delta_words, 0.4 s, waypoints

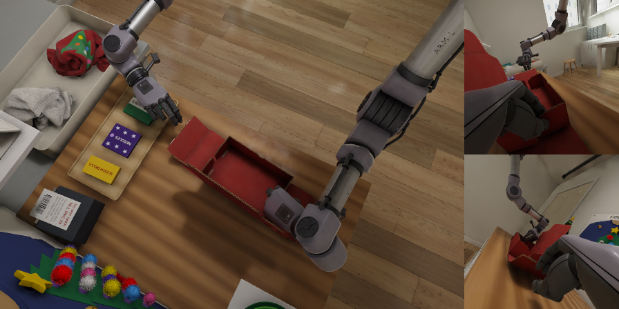R -195 828 411, 40 78 -49, 49 -63 -60, 19, tips 15 30 124, 22 64 126, 5 64 125, -11 40 66, -27 38 59. L 107 842 186, 7 91 40, 80 19 -57, 0, tips 15 -41 123, 21 -54 125, 5 -53 124, -12 -43 56, -28 -40 50. Base. Camera 890, -3 94 34, 100 3 0

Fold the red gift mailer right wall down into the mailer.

R right 5 down 13 away 1 tipaway 0 open 18t500489500i501510500m500510500r500500500l500500499 L right 2 down 3 away 2 tipaway 1 open 1t504472486i498520490m500512494r500500500l500501501 B500500500
